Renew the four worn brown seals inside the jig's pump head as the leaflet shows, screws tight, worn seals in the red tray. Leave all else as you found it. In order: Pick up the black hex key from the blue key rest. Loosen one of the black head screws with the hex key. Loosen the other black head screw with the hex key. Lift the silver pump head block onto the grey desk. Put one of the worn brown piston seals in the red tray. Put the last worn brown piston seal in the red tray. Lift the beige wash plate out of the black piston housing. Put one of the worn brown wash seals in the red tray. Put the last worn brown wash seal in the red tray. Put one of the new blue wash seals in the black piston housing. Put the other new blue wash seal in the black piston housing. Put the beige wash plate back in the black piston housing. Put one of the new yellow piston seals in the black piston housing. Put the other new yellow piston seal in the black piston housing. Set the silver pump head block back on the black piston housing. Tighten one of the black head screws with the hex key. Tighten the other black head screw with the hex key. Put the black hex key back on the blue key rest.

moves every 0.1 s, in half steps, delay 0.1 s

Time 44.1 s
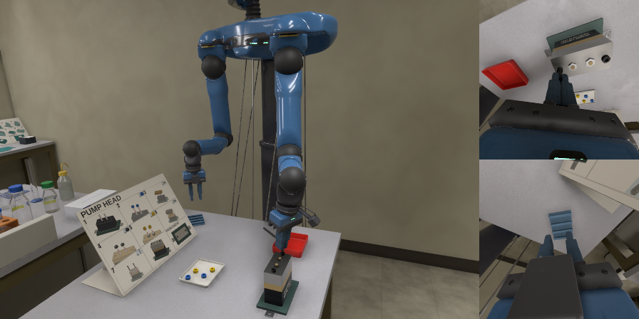C515 R440629580500600500404500473028e471576654 L521625465489598516419500442006e538572535

L498508504468500479500
L500506503478500484500
hold
L500502500500498500500
hold
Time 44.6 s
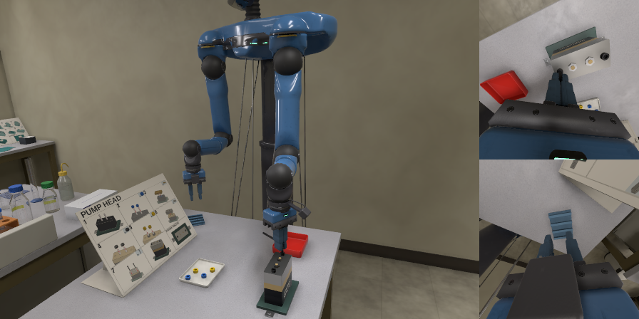C515 R440629580500600500404500473028e471576654 L521626466500600500418500443006e538574544

hold
L498500497500452500500
L495498494500402500500
L497498492500386500500
L498498491500386500500
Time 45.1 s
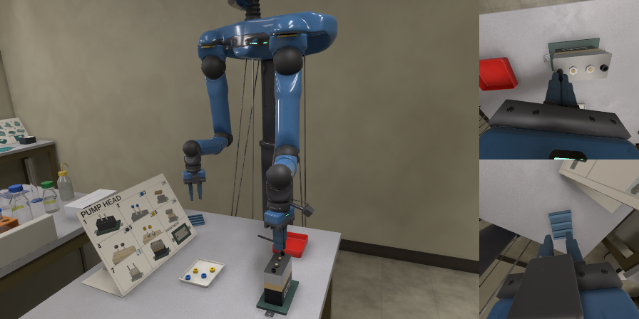C515 R440629580500600500404500473028e471576654 L520626465500600500454500411006e537574543

L501500492499384498500
L501500492499384498500
L504500492500384500500
L505500494500386500500
L508500494499384498500
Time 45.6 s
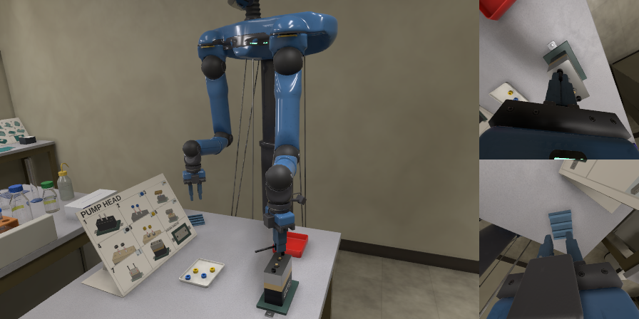C515 R440629580500600500404500473028e471576654 L520626463500600500549500413006e537574541

L508498494499384498500
L508498497500384500500
L509498498500386500500
L510498500500384500500
L510498503499384498500
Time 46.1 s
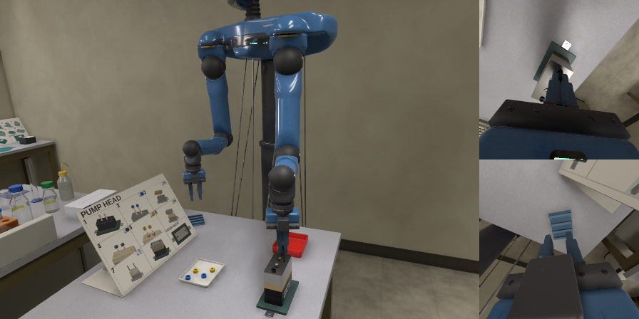C515 R440629580500600500404500473028e471576654 L523626462500600500599500515006e538573540

L508498504499384498500
L506498505500384500500
L505500506500384500500
L503498508500384500500
L502498509499386498500
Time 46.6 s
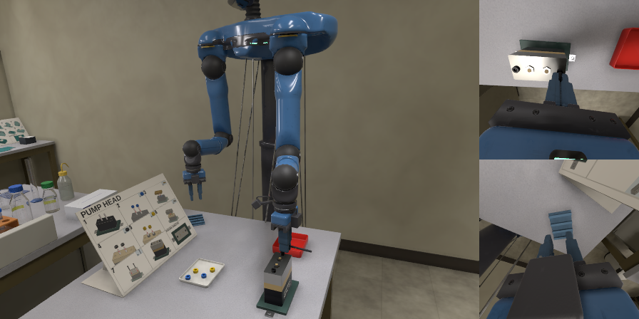C515 R440629580500600500404500473028e471576654 L524626463500600500541500591006e538574541

L501500507500386500500
L499500508500384500500
L496500508500384500500
L495500506500384500500
L494498505500392500500
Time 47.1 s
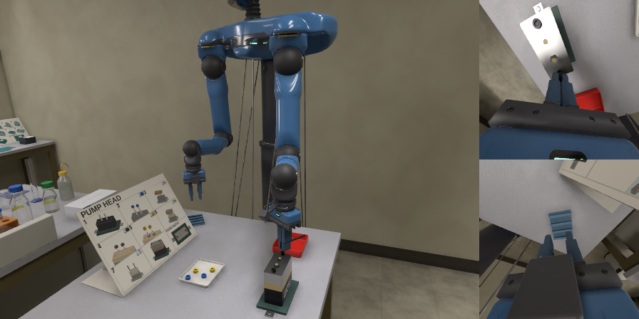C515 R440629580500600500404500473028e471576654 L524626466500600500430500571006e538575544

L497490502500432500500
L500484500500484500500
L503488498500546500500
L505496496500594500500
L506498495500612500500
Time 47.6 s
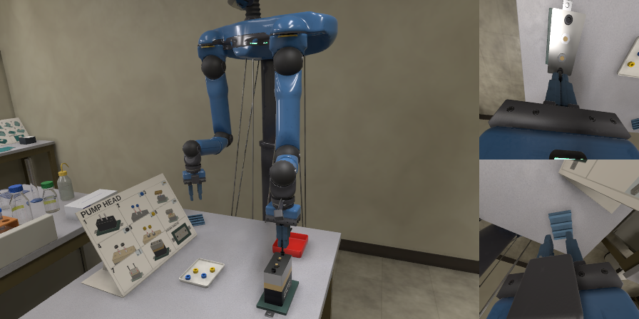C515 R440629580500600500404500473028e471576654 L524624466500600500420500560006e538574544

L505498494500614500500
L504500492500614500500
L501500492500616500500
L498500491500616500500
L497498492500616500500
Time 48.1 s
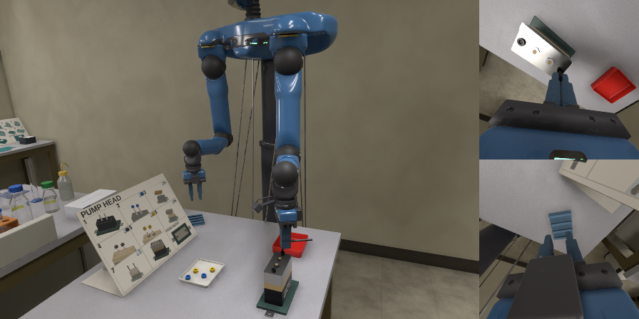C515 R440629580500600500404500473028e471576654 L525624464500600500516500599006e538574542

L495498494500616500500
L494500495500616500500
L494500495500616500500
L492498496500614500500
L492498499500614500500
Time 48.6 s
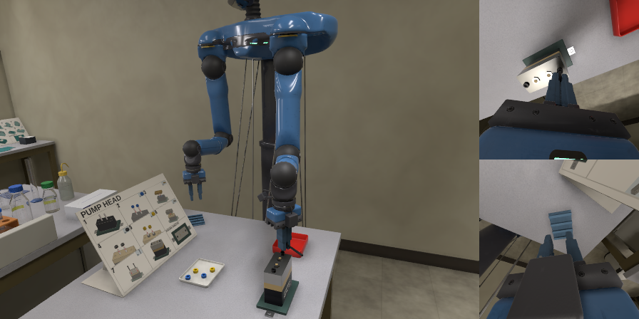C515 R440629580500600500404500473028e471576654 L523624462500600500595500530006e537573540

L493500501500616500500
L492500503500616500500
L494498505498616501500
L495498506495616504500
L496498508495616509500
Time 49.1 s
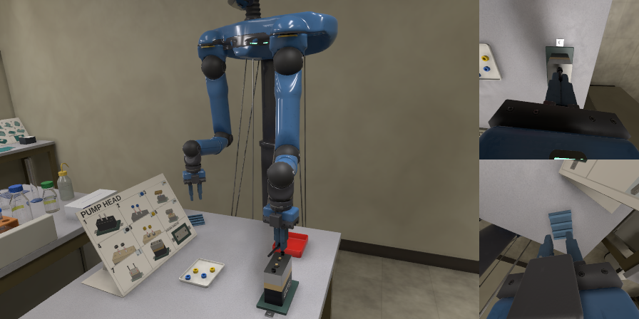C515 R440629580500600500404500473028e471576654 L521624462499600499570500429006e537574541

L497500510494616512500
L499500508497616515500
L502500506501616514500
L504500505504616512500
L505502506507616512500
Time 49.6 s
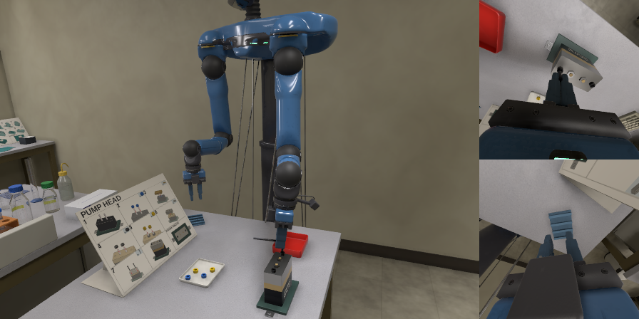C515 R440629580500600500404500473028e471576654 L521624465487599505468500405006e539573540

L504502505507608509500
L504502502504566505500
L501504502496522498500
L500508503480504488500
L498510504468500479500
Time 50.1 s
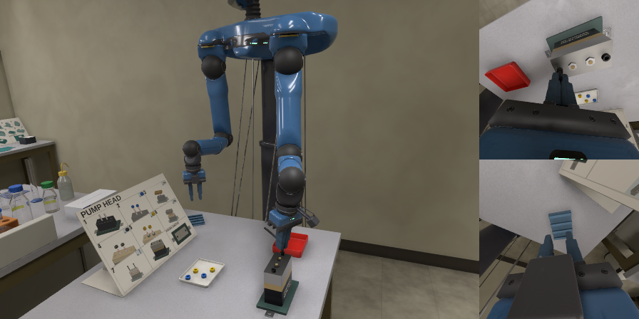C515 R440629580500600500404500473028e471576654 L521625465489598515418500442006e538572535

L500506503476500486500
hold
hold
hold
L500500500
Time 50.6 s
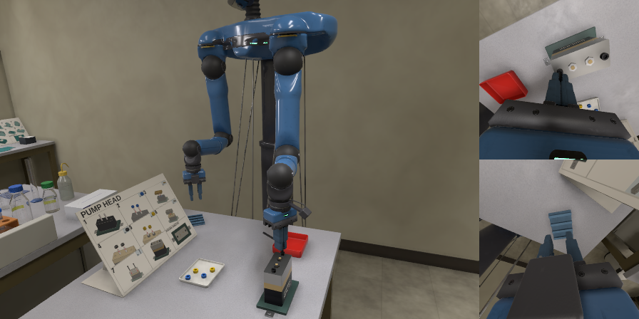C515 R440629580500600500404500473028e471576654 L521626466499600500418500443006e538574544

L499500498499474498500
L496500495499426498500
L497500492500394500500
L497500492500386500500
L498500491500384500500
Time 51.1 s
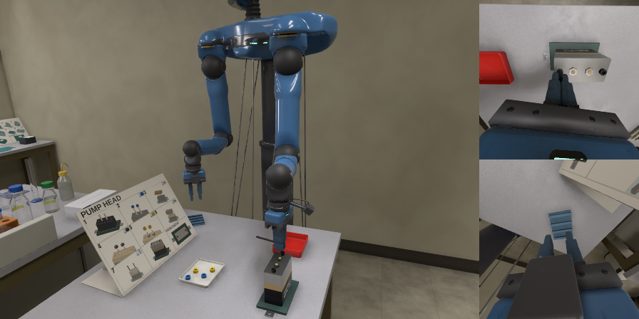C515 R440629580500600500404500473028e471576654 L520626465500600500464500407006e537574542

L501500492500384500500
L504500492500384500500
L504500492500386500500
L507500492500386500500
L508500494500384500500
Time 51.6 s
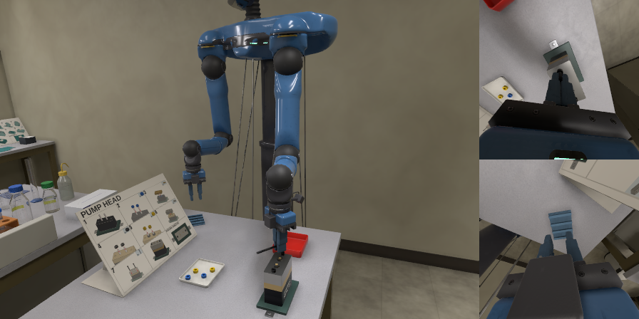C515 R440629580500600500404500473028e471576654 L521626463500600500566500425006e537573540

L509500495499384498500
L509500498499384498500
L510500500499384498500
L510500503500384500500
L508500504500384500500
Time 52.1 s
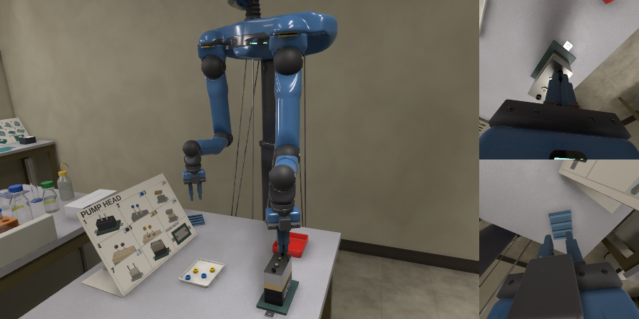C515 R440629580500600500404500473028e471576654 L523626462500600500597500526006e538574540

L508500504500386500500
L508500507500386500500
L506500508500384500500
L503500508502384499500
L502500509502384499500
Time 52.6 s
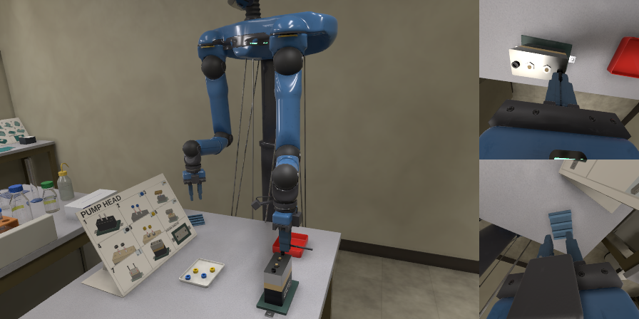C515 R440629580500600500404500473028e471576654 L524626464499600500521500598006e538574542

L499500508499384498500
L498500507499384498500
L495500506500384500500
L495500506500384500500
L495494504500412500500
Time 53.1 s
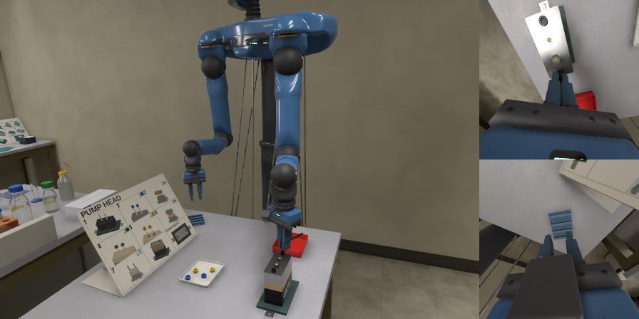C515 R440629580500600500404500473028e471576654 L524626466500600500422500563006e538575544

L498486501500458500500
L502484499500514500500
L505490496500572500500
L506498495500606500500
L506500495500614500500
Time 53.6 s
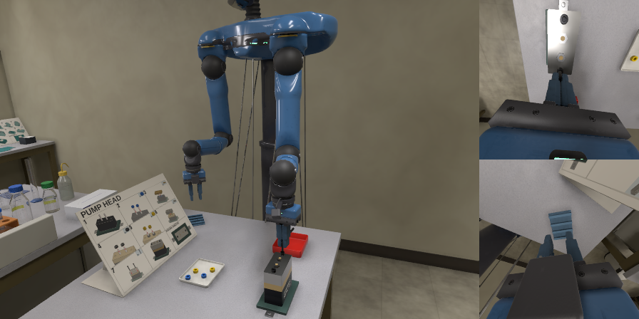C515 R440629580500600500404500473028e471576654 L524623466500600500420500560006e538574544

L504500492500614500500
L501500492500616500500
L499500493502616499500
L499498493502616499500
L497498492500616500500
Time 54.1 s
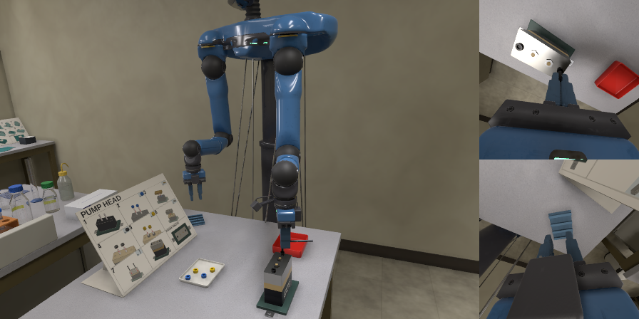C515 R440629580500600500404500473028e471576654 L524624463500600500527500596006e538574541

L495500494500616500500
L494500495500616500500
L492498496500616500500
L490498497500616500500
L492500499500616500500
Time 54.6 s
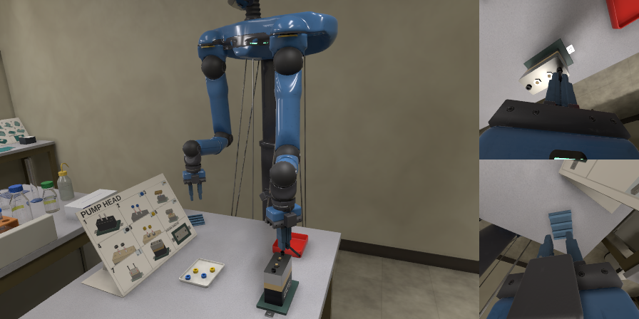C515 R440629580500600500404500473028e471576654 L523624462500600500598500519006e537573540

L493500501500614500500
L492498503500616500500
L494498505498616501500
L496500508495616506500
L497500510494616512500
